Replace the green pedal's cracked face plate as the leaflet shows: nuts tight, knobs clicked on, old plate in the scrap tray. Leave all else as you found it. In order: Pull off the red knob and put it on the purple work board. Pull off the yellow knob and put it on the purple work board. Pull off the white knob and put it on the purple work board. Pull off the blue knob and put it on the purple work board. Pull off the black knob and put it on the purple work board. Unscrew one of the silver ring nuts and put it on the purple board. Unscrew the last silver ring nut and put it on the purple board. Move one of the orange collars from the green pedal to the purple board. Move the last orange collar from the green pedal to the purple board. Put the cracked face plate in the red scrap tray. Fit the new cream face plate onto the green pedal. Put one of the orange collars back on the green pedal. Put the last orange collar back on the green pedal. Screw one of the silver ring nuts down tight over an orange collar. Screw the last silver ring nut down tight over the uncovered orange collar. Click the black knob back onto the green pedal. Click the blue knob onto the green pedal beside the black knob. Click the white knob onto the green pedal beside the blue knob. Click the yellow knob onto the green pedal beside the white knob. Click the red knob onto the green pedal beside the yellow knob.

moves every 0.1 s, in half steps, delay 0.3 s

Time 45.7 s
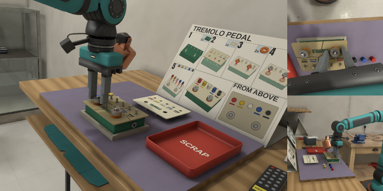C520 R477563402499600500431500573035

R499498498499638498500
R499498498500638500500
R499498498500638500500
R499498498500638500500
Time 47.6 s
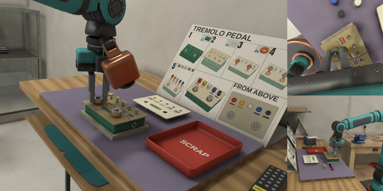C520 R477563402500600500594500534022

R499498498500364500500
R499498498500362500500
R499498498500362500500
R499498498500362500500
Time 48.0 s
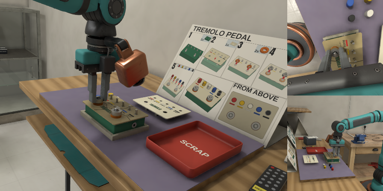C520 R477563402500600500571500570022

R499498498500362500500
R499498498500362500500
R499498498500360500500
R499498498500360500500
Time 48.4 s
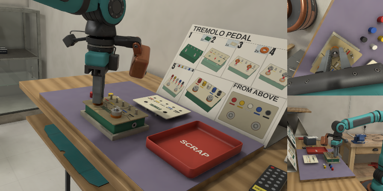C520 R477563402500600500496500600022

R499498498500362500500
R499498498501362502500
R499498498501362502500
R499498498501362502500
